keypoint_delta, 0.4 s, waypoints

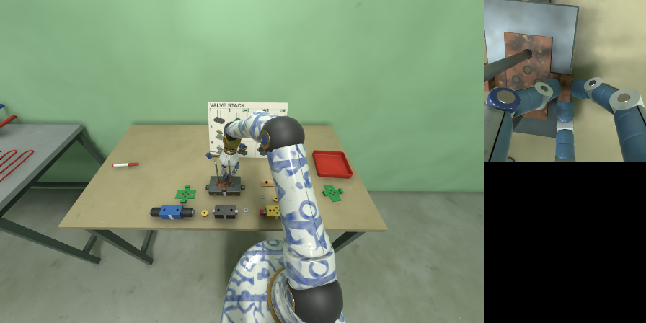R -77 675 522, -16 98 -10, 41 16 90, 9, tips 0 -13 147, 11 7 146, -10 6 146. Base. Head 0 48. Camera 732, 0 74 67, 100 0 0

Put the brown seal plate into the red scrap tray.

R500480500504501509496498492t500511495i489491493m510494494 B500500500
